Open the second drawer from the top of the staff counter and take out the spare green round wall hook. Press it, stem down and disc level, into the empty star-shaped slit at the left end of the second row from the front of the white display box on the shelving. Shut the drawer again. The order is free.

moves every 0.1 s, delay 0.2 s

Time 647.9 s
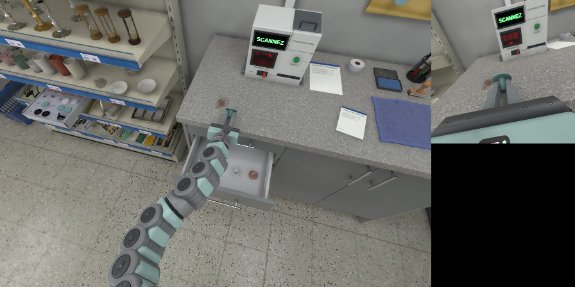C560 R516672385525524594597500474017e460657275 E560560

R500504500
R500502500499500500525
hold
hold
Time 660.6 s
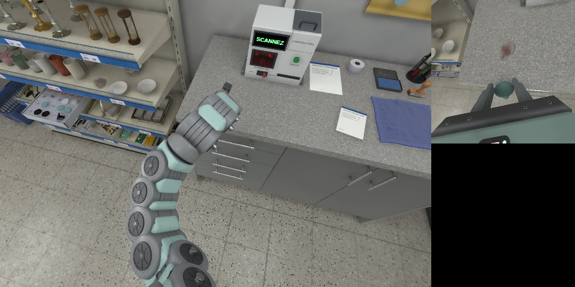C560 R498668373489583554599508507049e466621298 E560560

R456526478515490499500e474552450
R455533481512492499500e475546448
R456538484509494500500e478540450
R457540484507495500500e478532452
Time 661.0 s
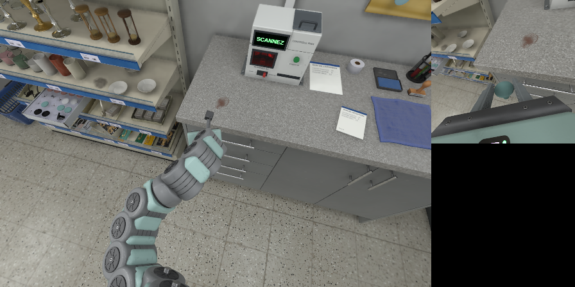C560 R481679363482571569598504521049e454641278 E560560

R458540484507496500500e479528453
R458539485507496501500e486531453
R461537485507496501500e490529458
R467532487506497500500
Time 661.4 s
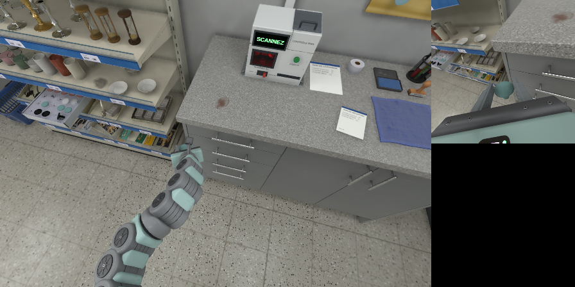C560 R463696356477563574596502528049e447655258 E560560

R474524490504498500500
R481516494503498500500
R489510497
R496505498
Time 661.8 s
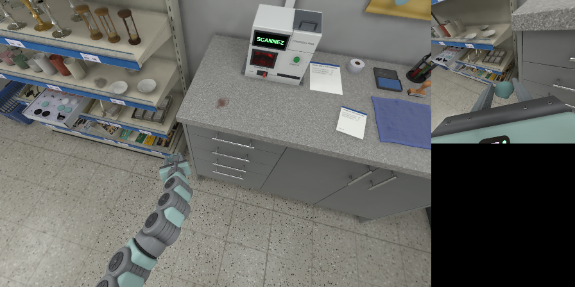C560 R451707352474558577595500532049e443662246 E560560

hold
hold
hold
B499501500
B498503500
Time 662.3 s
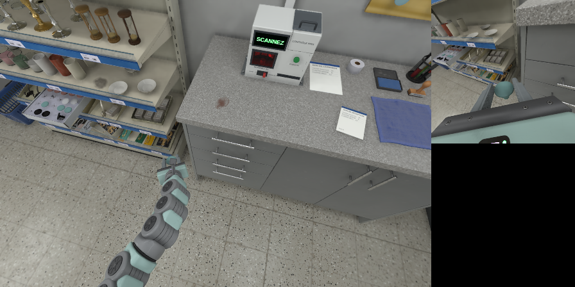C560 R450709351474558577595500532049e443663245 E560560

B495506500
B493510500
B490514500
B487517500
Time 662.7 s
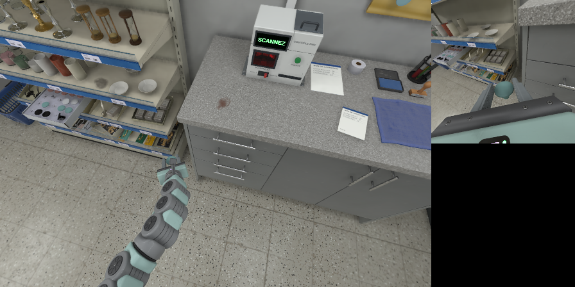C560 R450709351474558577595500532049e444663245 E560560

B485520500
B483523500
B480526500
B477529500
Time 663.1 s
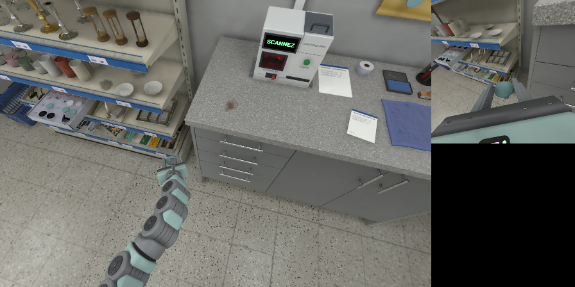C560 R450709351474558577595500532049e443663245 E560560

B475533500
B474536500
B472538500
B470540500
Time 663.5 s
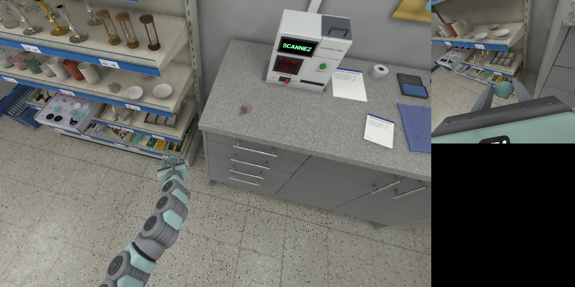C560 R450709351474558577595500532049e446663244 E560560

B468543500
B466545500
B464547500
R500500500 B462550500
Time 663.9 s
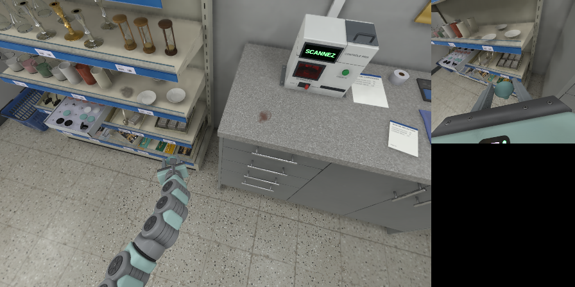C560 R450709351474558577595500532049e443663245 E560560

B461552500
B460553500
B459554500
B459555500
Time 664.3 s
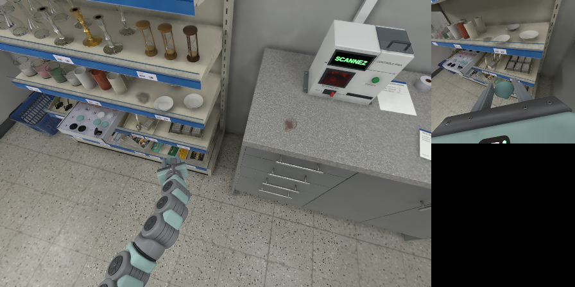C560 R450709351474558577595500532049e443663246 E560560

B458557500
B457558500
B456558500
B456558500
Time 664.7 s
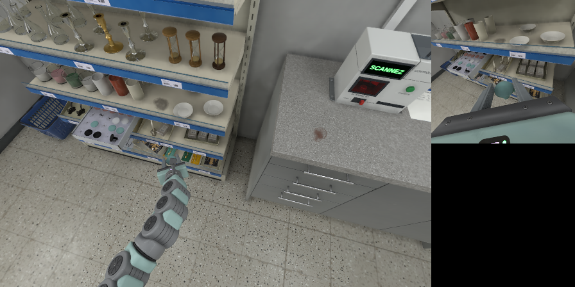C560 R450709351474558577595500532049e443663245 E560560

B456559499
B455559499
B455559500
B456558500
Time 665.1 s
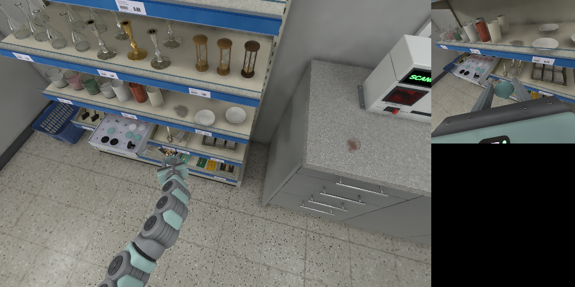C560 R450709351474558577595500532049e443663245 E560560

B457558500
B457557500
B458556500
B459555500
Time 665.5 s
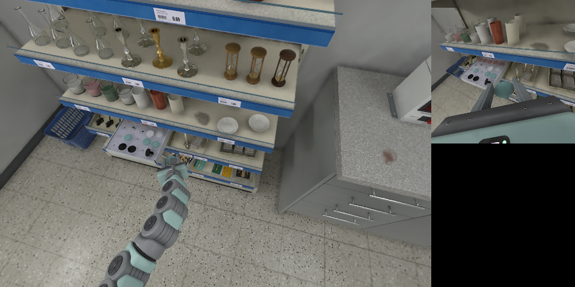C560 R450709351474558577595500532049e447663244 E560560

B459554500
B460552500
B462550500
B464549500
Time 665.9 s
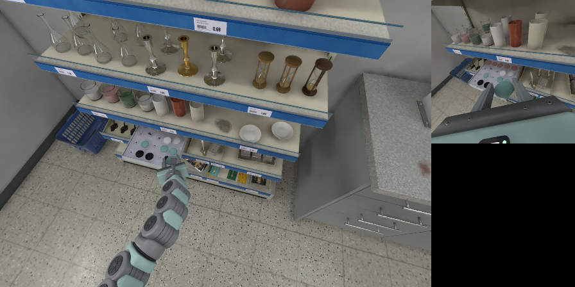C560 R450709351474558577595500532049e443663245 E560560

B465547500
B467544500
B469542500
B470539500
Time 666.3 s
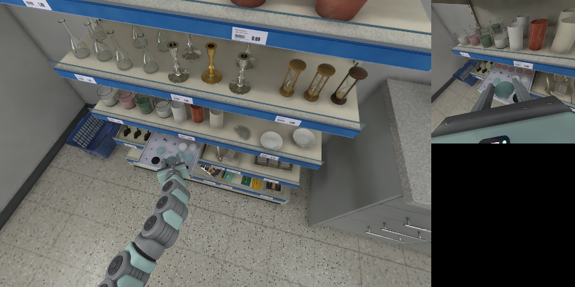C560 R450709351474558577595500532049e443663245 E560560

B472537500
B474534500
B477531500
B479528500
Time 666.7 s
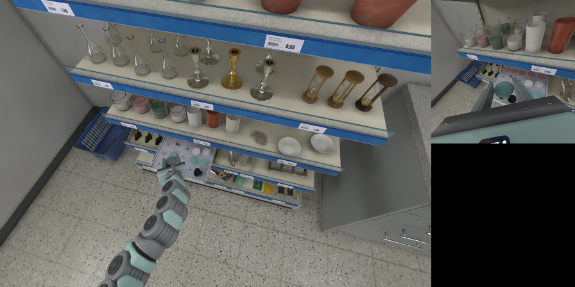C560 R450709351474558577595500532049e443663245 E560560

B482525500
B484521500
B486518500
B488515500
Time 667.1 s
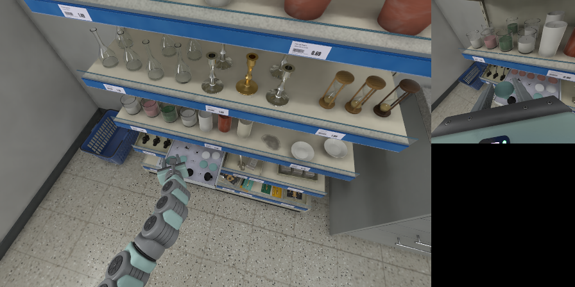C560 R450709351474558577595500532049e444663245 E560560

B491512500
B494508500
B497505500
hold
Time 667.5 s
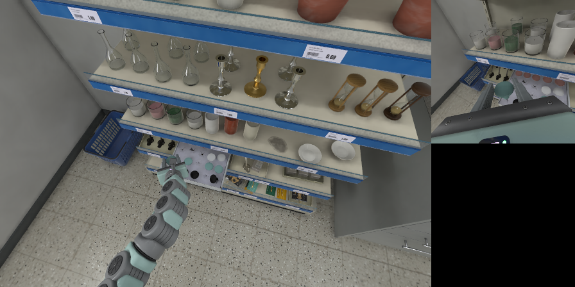C560 R450709351474558577595500532049e443663245 E560560

hold
hold
hold
hold
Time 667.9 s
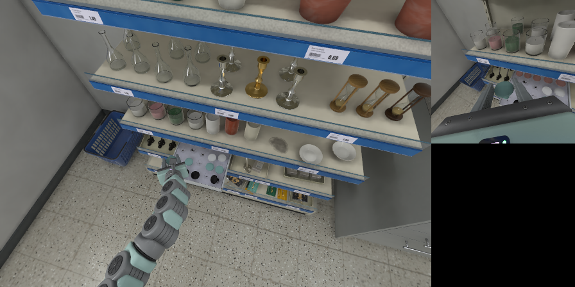C560 R450709351474558577595500532049e443663246 E560560

R500502500
R500507500e500507500
R500514500e500515500
R499520500e500521500
R500525500e500523499
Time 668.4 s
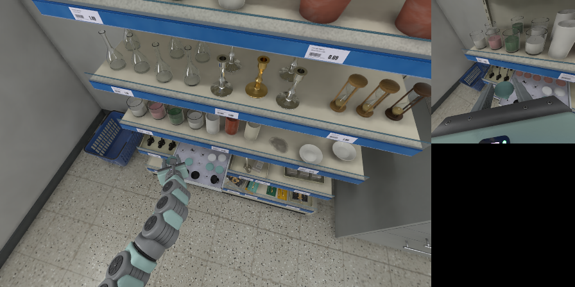C560 R450709351474558577595500532049e443664245 E560560

R500526500e501524499
R500523499e501522499
R500520500e500520500
R499520500e499520500
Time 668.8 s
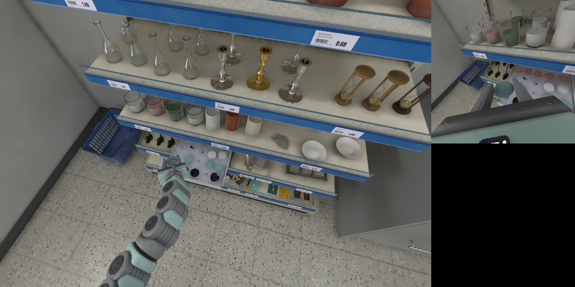C560 R450710351474558577595500532049e444664245 E560560

R499521500e499521500
R500522500e500522500
R500522500e500522500
R500521500e500521500
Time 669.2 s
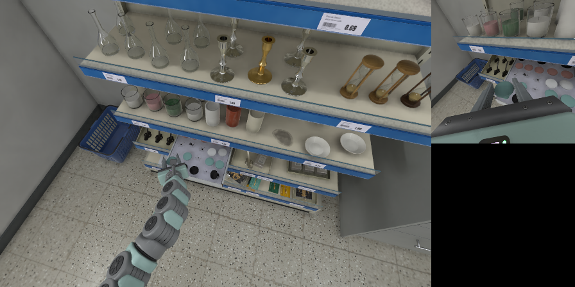C560 R450710351474558577595500532049e444664245 E560560

R500520500e500520500
R500520500e500520500
R500519500e500520500
R500515500e499517500
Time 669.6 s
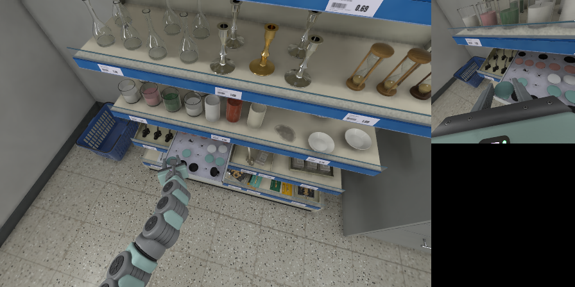C560 R450710351474558577595500532049e444665245 E560560

R500509500e498511501
hold
hold
hold
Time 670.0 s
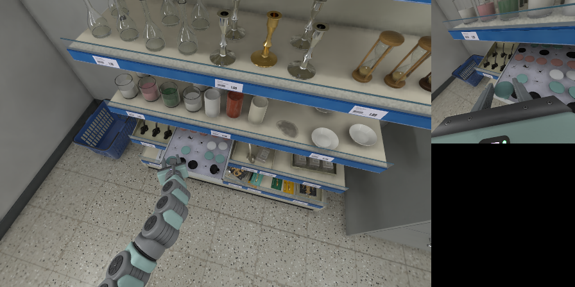C560 R450708351474558577595500532049e443662246 E560560

hold
hold
R499503509502499500500
R498507519503499501500
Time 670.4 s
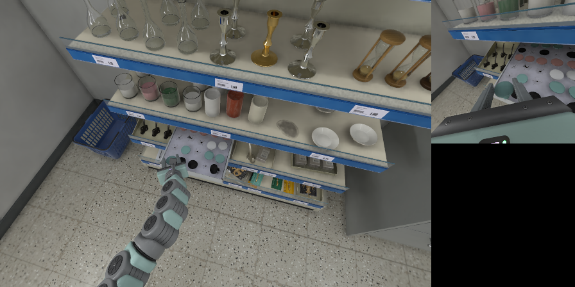C560 R450709351474558577595500532049e443662246 E560560

R496511530505498502500
R495513538507497502500
R495515544509497503500
R495517546509497503500
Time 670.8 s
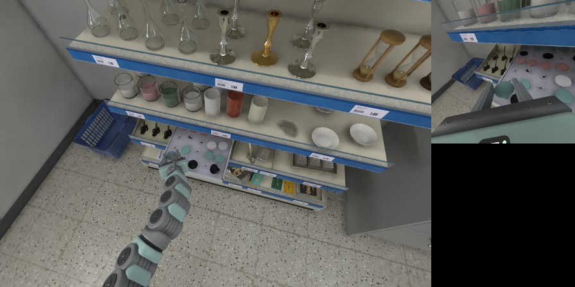C560 R448713363470551581594499535049e449669253 E560560

R496518540507497502500
R498517532505498502500
R499518519503499501500
R500520507
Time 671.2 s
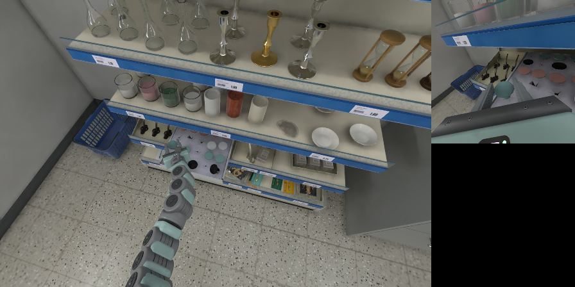C560 R446720381465541584592499539049e461677265 E560560

R500518501500500500500
R500513500
R500511500
R500511500
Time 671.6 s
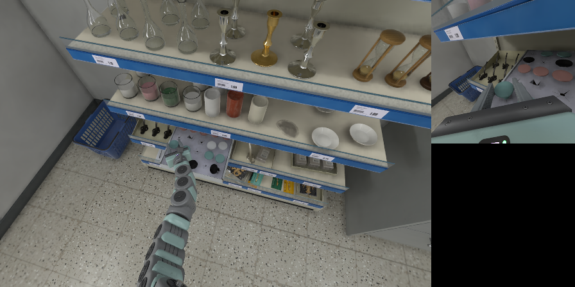C560 R446728383465540585592499539049e466680268 E560560

R500511500
R501511500
R500512500
R500512499
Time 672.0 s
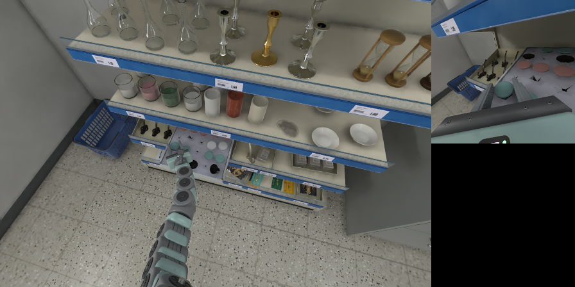C560 R446732383465539585592499539049e467681269 E560560

R500509498
hold
hold
hold
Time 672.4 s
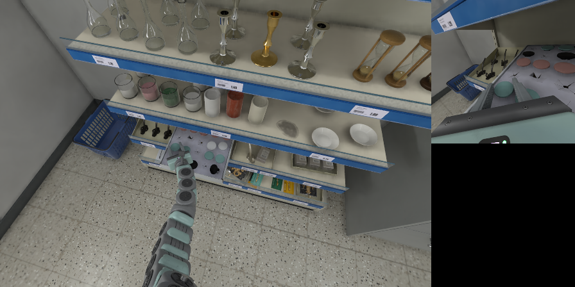C560 R446734383465539585592499539049e469681270 E560560

R499502499
R500501499500500500510
R500501499500500500506
hold
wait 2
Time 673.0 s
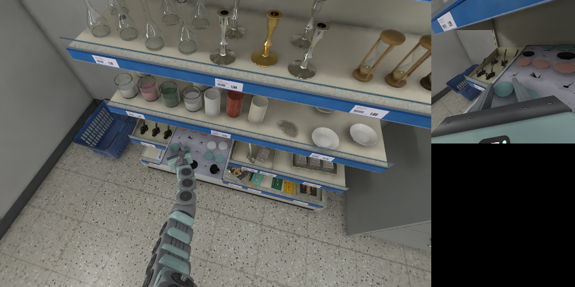C560 R446734383465539585592499539049e469681270 E560560

hold
R500499499
R500493499
R500485498500500500540
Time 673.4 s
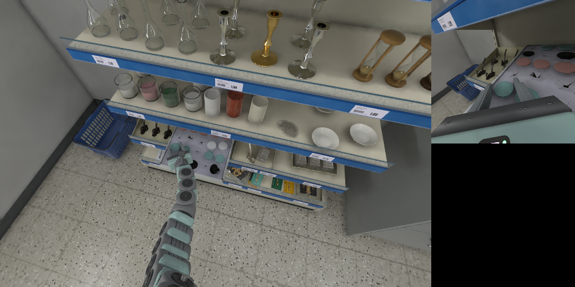C560 R446734383465539585592499539055e468681270 E560560

R503478492500500500540
R506475483500500500540
R511473474500500500540
R512474469500500500540
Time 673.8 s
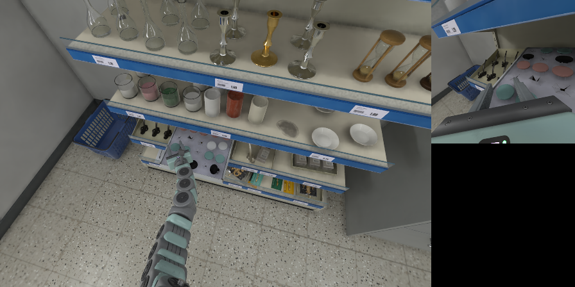C560 R447727380465540585592499539060e465680264 E560560

R513477471501500500537
R511480476
R507484482
R505489488
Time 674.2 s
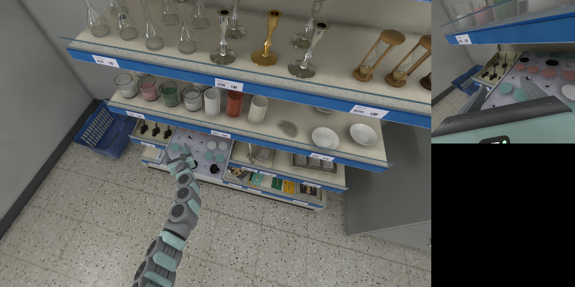C560 R453717368465541584592498539095e461678252 E560560

R502494494
hold
hold
hold
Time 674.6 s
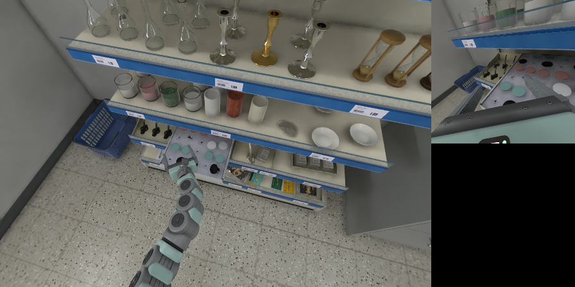C560 R455713363465540585592498539110e460678249 E560560

hold
hold
hold
hold
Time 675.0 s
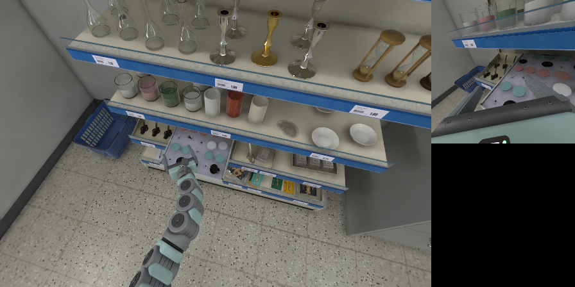C560 R455713363465540585592498539110e460678249 E560560

hold
hold
hold
hold
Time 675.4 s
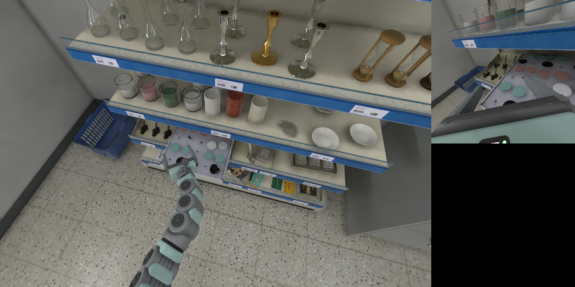C560 R455713363465540585592498539110e460678249 E560560

done
